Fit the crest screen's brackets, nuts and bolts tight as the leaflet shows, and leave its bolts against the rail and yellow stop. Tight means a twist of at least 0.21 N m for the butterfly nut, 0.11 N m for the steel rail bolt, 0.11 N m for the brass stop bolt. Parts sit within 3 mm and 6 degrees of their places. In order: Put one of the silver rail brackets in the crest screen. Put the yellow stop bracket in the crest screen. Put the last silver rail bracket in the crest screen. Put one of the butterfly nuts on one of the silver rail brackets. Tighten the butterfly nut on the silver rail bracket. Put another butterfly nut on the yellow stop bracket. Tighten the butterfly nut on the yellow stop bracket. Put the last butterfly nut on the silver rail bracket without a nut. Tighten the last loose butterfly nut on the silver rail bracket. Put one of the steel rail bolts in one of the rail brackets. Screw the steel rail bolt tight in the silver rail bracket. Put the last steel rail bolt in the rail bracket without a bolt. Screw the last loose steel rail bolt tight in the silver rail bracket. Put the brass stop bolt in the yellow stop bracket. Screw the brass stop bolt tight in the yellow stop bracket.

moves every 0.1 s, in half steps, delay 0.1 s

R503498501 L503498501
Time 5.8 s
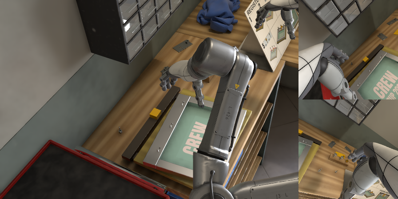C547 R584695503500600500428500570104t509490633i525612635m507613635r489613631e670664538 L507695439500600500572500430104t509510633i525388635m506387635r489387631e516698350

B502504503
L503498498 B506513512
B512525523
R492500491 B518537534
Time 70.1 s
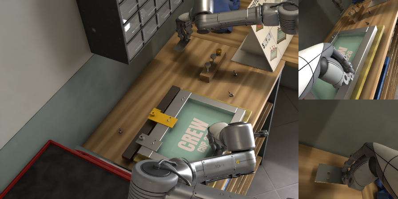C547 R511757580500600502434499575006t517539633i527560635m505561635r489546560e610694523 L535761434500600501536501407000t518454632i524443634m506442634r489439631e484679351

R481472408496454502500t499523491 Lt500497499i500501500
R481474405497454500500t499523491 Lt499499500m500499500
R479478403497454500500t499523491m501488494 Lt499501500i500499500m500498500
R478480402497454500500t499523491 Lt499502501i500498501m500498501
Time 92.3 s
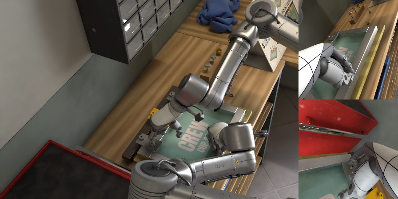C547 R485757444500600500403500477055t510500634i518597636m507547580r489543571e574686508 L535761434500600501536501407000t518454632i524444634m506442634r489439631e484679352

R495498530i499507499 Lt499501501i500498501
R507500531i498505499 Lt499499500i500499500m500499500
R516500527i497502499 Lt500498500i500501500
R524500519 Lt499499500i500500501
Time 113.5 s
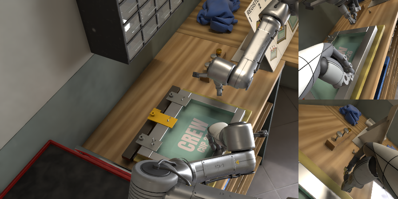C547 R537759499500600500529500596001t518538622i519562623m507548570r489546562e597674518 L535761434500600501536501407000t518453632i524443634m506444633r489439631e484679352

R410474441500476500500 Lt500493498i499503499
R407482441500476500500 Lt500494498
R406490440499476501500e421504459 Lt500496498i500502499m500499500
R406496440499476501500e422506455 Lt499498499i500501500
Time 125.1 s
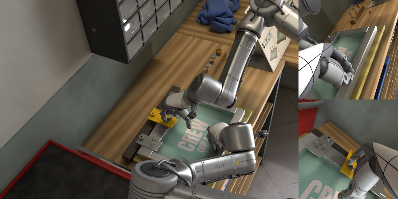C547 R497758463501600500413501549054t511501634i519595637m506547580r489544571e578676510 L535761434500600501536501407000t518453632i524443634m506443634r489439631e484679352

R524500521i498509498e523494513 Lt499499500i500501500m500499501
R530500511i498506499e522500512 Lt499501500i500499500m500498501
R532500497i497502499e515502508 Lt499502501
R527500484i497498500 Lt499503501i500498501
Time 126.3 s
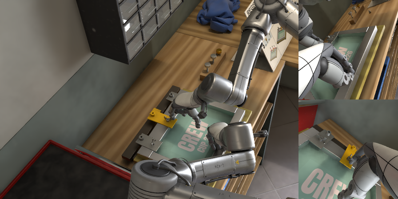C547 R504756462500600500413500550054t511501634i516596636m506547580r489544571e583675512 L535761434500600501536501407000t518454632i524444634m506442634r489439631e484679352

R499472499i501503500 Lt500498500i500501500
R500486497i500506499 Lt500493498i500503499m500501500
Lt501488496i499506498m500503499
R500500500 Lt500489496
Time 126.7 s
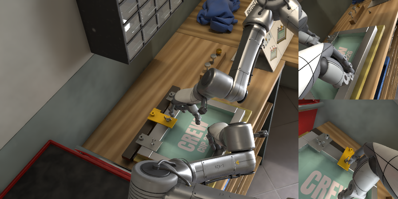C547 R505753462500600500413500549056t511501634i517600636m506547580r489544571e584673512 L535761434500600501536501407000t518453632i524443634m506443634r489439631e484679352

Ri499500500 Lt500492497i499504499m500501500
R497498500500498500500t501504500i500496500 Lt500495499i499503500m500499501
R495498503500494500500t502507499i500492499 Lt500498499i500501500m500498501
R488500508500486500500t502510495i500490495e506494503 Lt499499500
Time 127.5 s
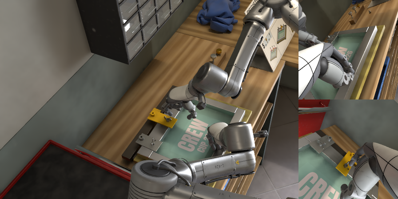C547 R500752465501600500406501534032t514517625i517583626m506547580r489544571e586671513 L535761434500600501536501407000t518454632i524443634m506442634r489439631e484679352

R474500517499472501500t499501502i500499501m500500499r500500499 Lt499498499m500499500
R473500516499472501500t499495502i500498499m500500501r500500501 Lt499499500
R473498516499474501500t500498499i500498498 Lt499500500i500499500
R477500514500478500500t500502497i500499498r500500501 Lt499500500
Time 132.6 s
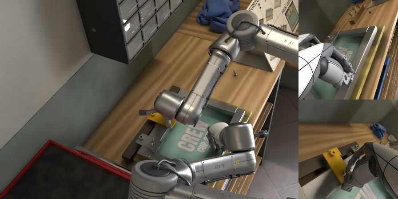C547 R491761469501600499520501598001t518539622i522564624m507548568r489546561e554682489 L535761434500600501536501407000t518454633i524444634m506442634r489439631e484679352

R497498497503558500500t501509497i499490495m500500503r500500502e466466448 Lt499500500i500498500
R499498499503528500500t501506499i499494497m500499504r500499503 Lt499501501m500499501
R499500499501510501500t500505499m500499504r500499504 Lt499502501i500498501
Rt501506498m500499504r500499504 Lt499501501i500499501
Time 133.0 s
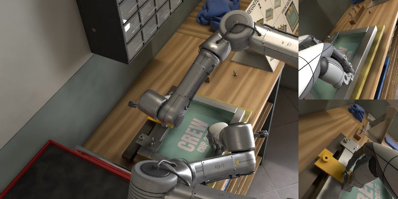C547 R491761468501600500549500587002t518538622i521565625m507548572r489545563e550678483 L535761434500600501536501407000t518454632i524443634m506442634r489439631e484679352

Rt501507498 Lt499500500
Rt500505498i499495497m500500502 Lt499501500
R499500499500502500500t499497499i498502498m500500503r500499503 Lt499502501
R499500499500500500500t498489500i497509499m500500505r500499504 Lt499503501i501498501m500498501
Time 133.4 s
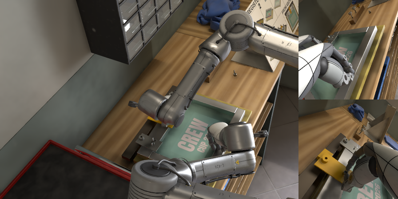C547 R490761468501600500549500587002t518538622i521565624m507547575r489545566e550678483 L535761434500600501536501407000t518455633i524444634m506442634r489439631e484679352

R499500499501496501500t498487500i497512499m500500505r500499504
R501498499501494501500t498488500i497512500 Li501497501
R503498500500492500500t499494500i497508500 Lt499504501
R500496500500490500500t500498500i499502500r500500501
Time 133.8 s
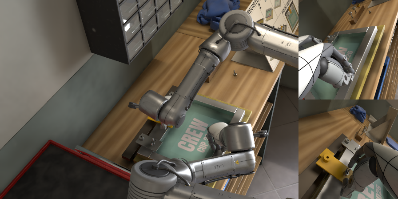C547 R490761468500600500545500589021t515525622i518577623m507547580r489543571e550677484 L535761434500600501536501407000t518454633i524443634m506442634r489439631e484679352

R500492500500490500500i500499500 Lt499503501i500498501
R504482504500494500500t500501500 Lt499499500i500499500m500499500
R510470507i500498500 Lt500496499i500501500
R525464520501502501500 Lt500495499i500502500m500501500
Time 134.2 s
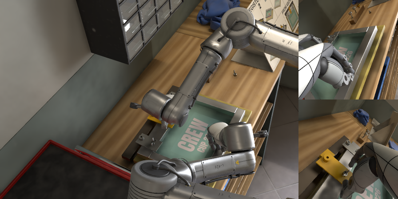C547 R490760469500600500540500592022t515524622i517578623m507547580r489543572e551676485 L535761434500600501536501407000t518455632i524443634m506442634r489439631e484679352

R545466540501508501500e534462533 Lt500493498i499503499
R563472556501512501500e543446536 Lt500493498
R572478564501514501500e553452542 Lt500496498i500502499
R576486571503514500500 Lt499499499i500501500m500499500
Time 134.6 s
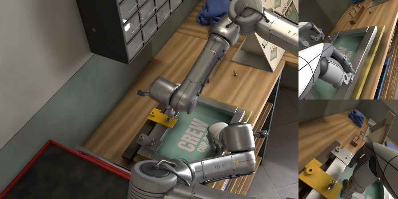C547 R501752478498600502545499589021t515525622i517577623m507547580r489543572e562664494 L535761434500600501536501407000t518454632i524443634m506443634r489439631e484679352

R578492575501512499500 Lt499501501i500500501m500498501
R579498573501512499500 Lt499500501
R578502572501510499500 Lt500495499i500502500m500499500
R576504571500510500500 Lt500496499
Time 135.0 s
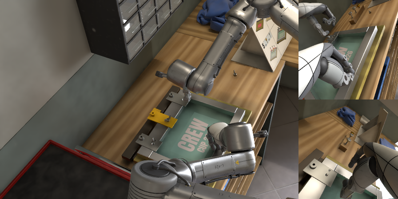C547 R516750492498600503552499585021t515525622i517577623m507547580r489543572e574662503 L535761434500600501536501407000t518454633i524444634m506442634r489439631e484679352

R576508571500510500500e570498539 Lt500498499i500500499m500499500
R576514571500510497500e571496534 Lt499500500i500499500
R576518571500510497500 Lt499502501i500498501m500499501
R575522569500510500500 Lt499500501i500500501
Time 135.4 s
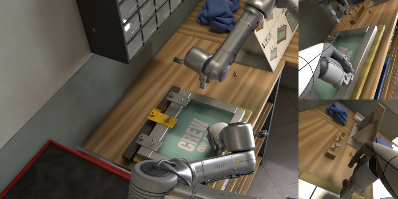C547 R534753510499600503559499581021t515525622i517577623m507547580r489543572e595662515 L535761434500600501536501407000t518454632i524443634m506441634r489439631e484679352

R576526568499510499500 Lt500496499i500502500m500501500
R573532565499510499500 Lt500497499i500501500
R573540562499512499500 Lt499500500i500499500m500499500
R568546558500512497500 Lt499501500
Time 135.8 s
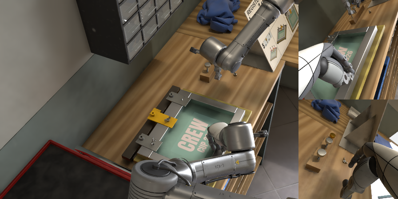C547 R550760524499600501565500576021t515525622i517577623m507547580r489543572e610666520 L535761434500600501536501407000t518454633i524444634m506442634r489439631e484679351

R562548553499510499500 Lt499502501i500498501m500498501
R550544540500508500500 Lt499503501
R534532525500506500500 Lt499499500i500500501m500500501
R518518513 Lt500498499
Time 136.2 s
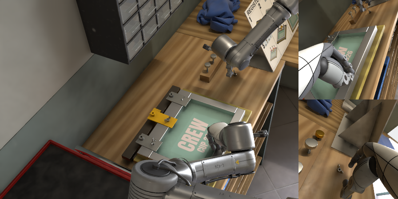C547 R563770535500600500570500571021t515525622i517577623m507547580r489543572e618670522 L535761434500600501536501407000t518454633i524444634m506442634r489439631e484679351

Lt499499500i500499500
R501500499 Lt499500500i500498500m500499500
Lt499501501i500497501
hold
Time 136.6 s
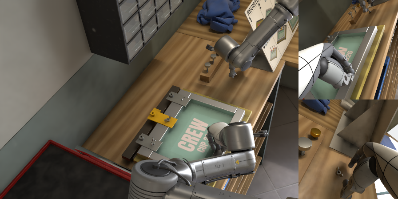C547 R564771536500600500571500571021t515525622i517577623m507547580r489543572e618671522 L535761434500600501536501407000t518454632i524443634m506442634r489439631e484679352

Lt500498499i500501500
Lt500497499
R499498499 Lt500498499
Lt500497499
Lt500495499i500502500m500501500
R500498497 Lt500493498i500502499
Lt500492498i499503499
R499498499500502500500t500502500i500498500 Lt500495498i500501499
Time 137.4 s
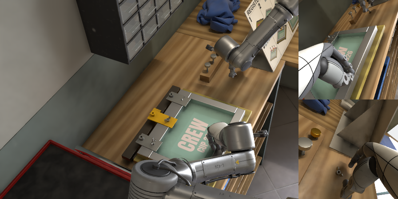C547 R564771536500600500571500571021t515525622i517577623m507547580r489543572e618670522 L535761434500600501536501407000t518454632i524443634m506443634r489439631e484679351

R497500503500510500500t501504500i501496500 Lt500497499i500501500m500499500
R496504504500520500500t501504500i501496500 Lt499499500i500500501
R495510509500532500500r500500499
R489516509500536500500t500510498i501490497m500500497r500500497e470526500 Lt500496499i500501500
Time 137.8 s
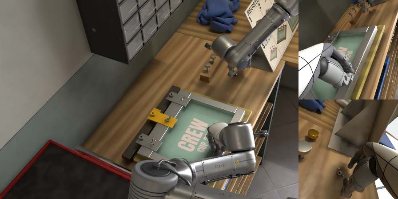C547 R563772537500600500580500560015t516528622i518573623m507547580r489543571e615672522 L535761434500600501536501407000t518454633i524444634m506442634r489439631e484679351

R485522502500528500500t500501500i500499500m500500499r499500500e495572509 Lt500497499
R496520504500522500500t501508499i501492498m500500498r500500499e532616515 Lt499499500i500499500m500499501
R509518508500514500500t499496501i499504502m500500502r500500502e536596511 Lt499500501i500499501
R510518507e514550502 Lt499500500
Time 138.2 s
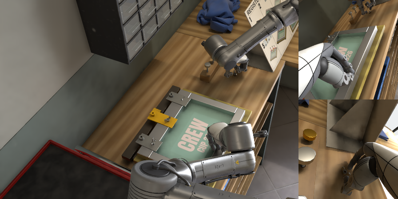C547 R562776539500600500589500545006t517534621i519567622m507547578r489543570e618689524 L535761434500600501536501407000t518454633i524444634m506442634r489439631e484679351

R500516500e500526500 Lt499500500
R499512499 Lt499502500i500498500
Lt499502501
Li500497501
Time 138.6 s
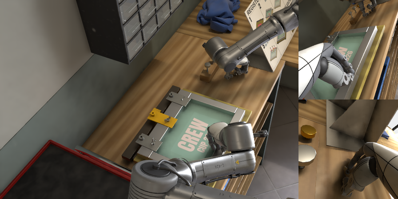C547 R562779539500600500589500545013t516530622i518571624m507547580r489543572e619692524 L535761434500600501536501407000t518455632i524443634m506442634r489439631e484679351

Lt499499500i500499500
Lt500495499i500502500m500501500
Rt500501500i500498500 Lt500495499
Rt501505500i501495500 Lt500495499
Lt500497499i500501500
Rt501505500i501495500 Lt499500500i500499500m500499501
Rt501505500i501495500 Lt499501500
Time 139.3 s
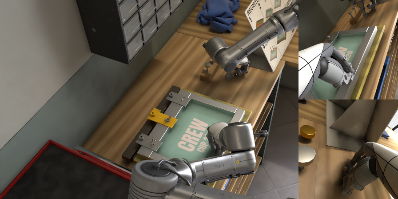C547 R562779539500600500589500545007t517534622i519567624m507547580r489543572e619692524 L535761434500600501536501407000t518454633i524443634m506442634r489439631e484679351

Ri500495500 Lt499502501i500498501m500498501
Rt501504500i500495500 Lt499503501
Rt500501500i500499499 Lt499502501
Rt500503499i500497498m500500499r500500499
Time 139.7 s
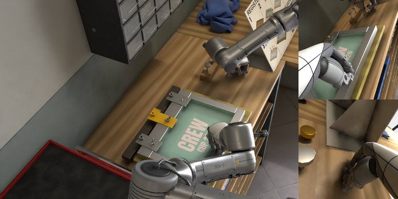C547 R563779539500600500589500545002t517537622i519563624m507547580r489543572e619692524 L535761434500600501536501407000t518454633i524443634m506442634r489439631e484679351

Rt500505498i501495497m500500496r500500497 Lt499503501
Rt500504498 Li501497501
R500498497t500505498m500500496r500500497 Lt499504501
R500494497t500504499m500500497r500500497
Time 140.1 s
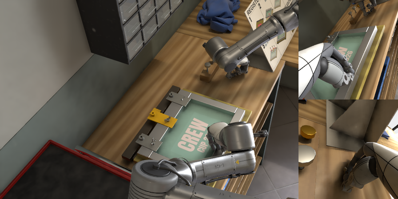C547 R562779539500600500589500545001t518538622i519562623m507547577r489543569e619692524 L535761434500600501536501407000t518454633i524443634m506442634r489439631e484679351

R499490499t500504499m500500497r500500497 Lt499502501i500498501
R499486499t500504499m500500497r500500497 Lt499499500i500499500m500499500
R500482497 Lt500496499i500501500
R501480499t500504499m500500497r500501497 Lt500496499
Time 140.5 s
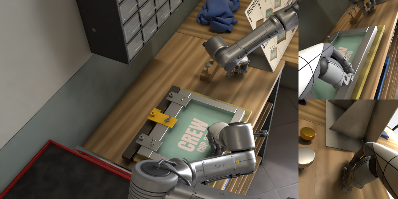C547 R562777539500600500589500545001t518538622i519562623m507547573r489543565e619691524 L535761434500600501536501407000t518454632i524443634m506442634r489439631e484679351

R500476500 Lt500495498i500502499m500501500
R499474499 Lt500494498i500502499
R499476499t500505499m500501499r500501499 Lt500495499
R500482500 Lt500494498i499503499
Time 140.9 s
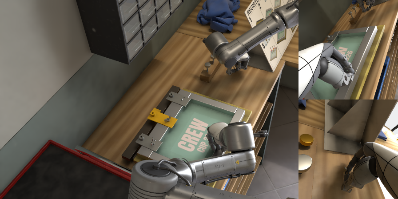C547 R562772539500600500589500545001t518538622i519562623m507547570r489544563e621689524 L535761434500600501536501407000t518454632i524443634m506443634r489439631e484679351

R501490499 Lt500493498i499504499
Lt500494498i499503499
Lt500495498
Lt500496499i500502500m500499500
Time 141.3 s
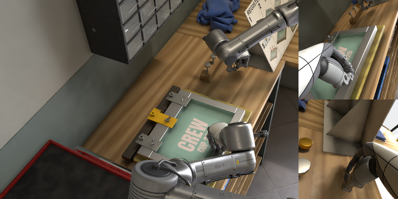C547 R563770539500600500589500545001t518538622i519562623m507548570r489545562e621688524 L535761434500600501536501407000t518454632i524443634m506443634r489439631e484679351

R499498499 Lt500497499
R491494495500492500500i500496499 Lt500496499
R484488488500480500500 Lt500496499
R468478479500462500500
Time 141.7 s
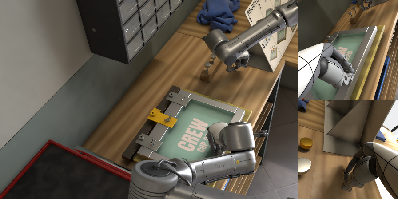C547 R561770538500600500587500549000t518539622i519561623m507548570r489545562e620688524 L535761434500600501536501407000t518454632i524444634m506442634r489439631e484679351

R454470470500448500500t501505498i501496498 Lt500497499
R442466459500440500500 Lt500498499i499500500
R435466453500436500500 Lt500498500i500500501
R429468447500434500500 Li500500501
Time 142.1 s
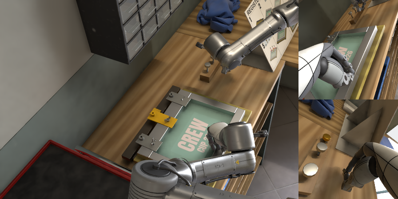C547 R551763532500600500561500579000t518539622i519561623m507548570r489545562e617686524 L535761434500600501536501407000t518454632i524444634m506442634r489439631e484679351

R426472442500434500500e469490496 Lt500494498i500502499
R423476439500434503500e467490495 Lt500496499i500500499
R421480438500434503500 Lt500499500i500499500m500499501
R421486435499432501500 Lt499500500
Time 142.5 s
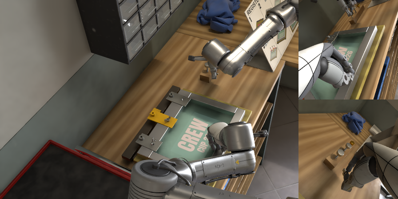C547 R535758519501600500516500599000t518539622i519561623m507548570r489545562e610685523 L535761434500600501536501407000t518454632i524443634m506442634r489439631e484679352

R421492435499432501500 Lt500498499i500501500
R421496435499434501500 Lt500498499
R423502434499434501500e467506492 Lt500497499
R429508439499436501500e471508493 Lt500494499i500502500m501500500
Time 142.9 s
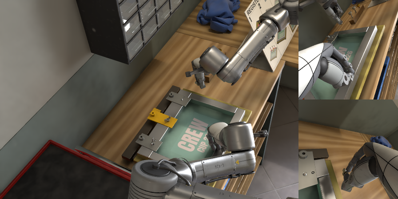C547 R520756507501600500472500596000t518539622i519561623m507548570r489545562e604686521 L535761434500600501536501407000t518454632i524443634m506443634r489439631e484679352

R436512446499440501500e476512494 Lt500492498i499503499
R450512460497454503500e480510493 Lt500492498i499504499m500501500
R469512475497470503500e488510495 Lt500495498i500502499m499500500
R485506487497484503500e497508497 Lt499498499i500501500m500499500
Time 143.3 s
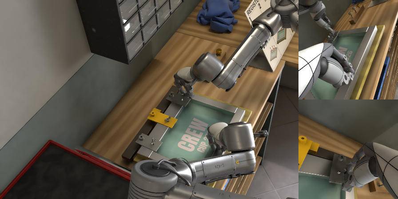C547 R505759495501600501433500574000t518539622i519561623m507548570r489545562e598688520 L535761434500600501536501407000t518453632i524443634m506443634r489439631e484679352

R496502496e501502501 Lt499501500i500500501
Lt499501501i500499501m500498501
Lt500498500i500500501m500499501
Li500499500
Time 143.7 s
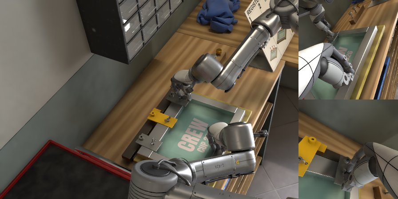C547 R504759494500600500430500571000t518539622i519561623m507548570r489545562e598688520 L535761434500600501536501407000t518454632i524444634m506442634r489439631e484679352

R499502499 Lt499500500
Lt499501500i500498500
R499506499501500501500 Lt499502501i500498501m500499501
R499508501 Lt499501501i500499501
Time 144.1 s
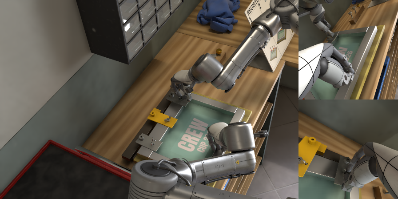C547 R504759494500600500430500571000t518539622i519561623m507548570r489545562e598688520 L535761434500600501536501407000t518454632i524443634m506442634r489439631e484679352

R500510500 Lt500497499i500501500m500500501
R500514500 Lt500496499
Lt499499499
R501512499 Lt499500500i500499500m500499500
